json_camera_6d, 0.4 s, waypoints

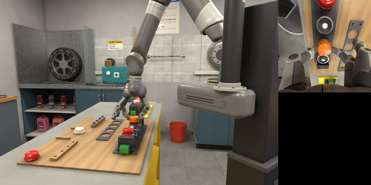R -25 119 958, -4 99 15, -99 -7 15, 40, tips 0 -33 175, 30 96 176, 0 30 177, -30 95 176. Base. Camera 369, -1 -99 -15
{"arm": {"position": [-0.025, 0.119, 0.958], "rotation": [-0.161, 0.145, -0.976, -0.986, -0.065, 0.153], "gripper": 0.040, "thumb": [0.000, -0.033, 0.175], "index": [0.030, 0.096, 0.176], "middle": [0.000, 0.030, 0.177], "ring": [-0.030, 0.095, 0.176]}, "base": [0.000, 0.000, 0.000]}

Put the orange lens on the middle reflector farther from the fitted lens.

{"arm": {"position": [-0.025, 0.131, 0.960], "rotation": [-0.161, 0.146, -0.976, -0.986, -0.066, 0.153], "gripper": 0.025, "thumb": [0.000, -0.023, 0.172], "index": [0.030, 0.096, 0.176], "middle": [0.000, 0.014, 0.172], "ring": [-0.030, 0.095, 0.176]}, "base": [0.000, 0.000, 0.000]}
